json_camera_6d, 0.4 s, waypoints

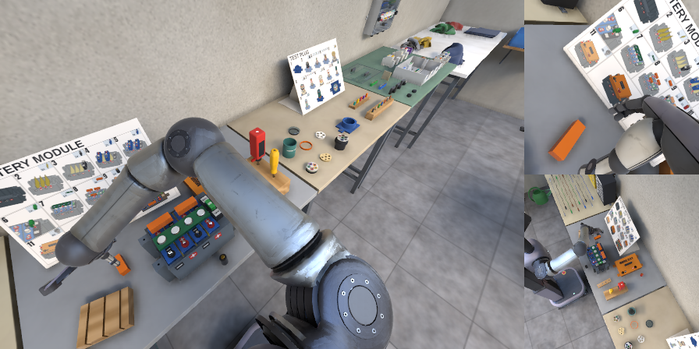R -404 203 551, 1 67 74, -69 -54 49, 75, tips 12 -5 104, 20 83 105, 5 83 105, -8 34 55. Base. Head -48 49. Camera 643, 0 -66 -75
{"arm": {"position": [-0.404, 0.203, 0.551], "rotation": [-0.726, 0.517, -0.454, -0.688, -0.536, 0.489], "gripper": 0.075, "thumb": [0.012, -0.005, 0.104], "index": [0.020, 0.083, 0.105], "middle": [0.005, 0.083, 0.105], "ring": [-0.008, 0.034, 0.055]}, "base": [0.000, 0.000, 0.000], "head": [-0.844, 0.847]}

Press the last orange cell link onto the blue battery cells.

{"arm": {"position": [-0.411, 0.239, 0.586], "rotation": [-0.687, 0.542, -0.484, -0.727, -0.512, 0.458], "gripper": 0.075, "thumb": [0.013, -0.005, 0.104], "index": [0.020, 0.083, 0.105], "middle": [0.005, 0.083, 0.105], "ring": [-0.009, 0.034, 0.055]}, "base": [0.000, 0.000, 0.000], "head": [-0.842, 0.845]}
